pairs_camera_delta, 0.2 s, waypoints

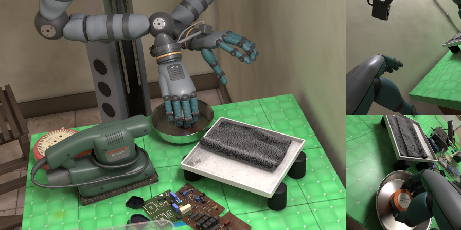R 34 3 1362, 9 80 59, 28 55 -79, 36, tips 15 20 124, 21 71 125, 4 71 125, -12 66 122, -27 69 110. L 157 -113 1439, 66 75 -2, -45 41 80, 96, tips 15 12 123, 21 -106 124, 4 -106 125, -13 -107 122, -28 -104 102. Camera 841, -10 -80 -59

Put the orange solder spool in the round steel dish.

R: position x=+0 y=+0 z=+0 rotation rx=+0.1 ry=+0.0 rz=-0.1 grip=-15 thumb thumb_x=+0 thumb_y=+7 thumb_z=+0 index index_x=+0 index_y=-4 index_z=+0 middle middle_x=+0 middle_y=-2 middle_z=-1 ring ring_x=+0 ring_y=+1 ring_z=+0 little little_x=+0 little_y=+0 little_z=+0 | L: position x=+0 y=+0 z=+0 rotation rx=+0.0 ry=+0.0 rz=+0.0
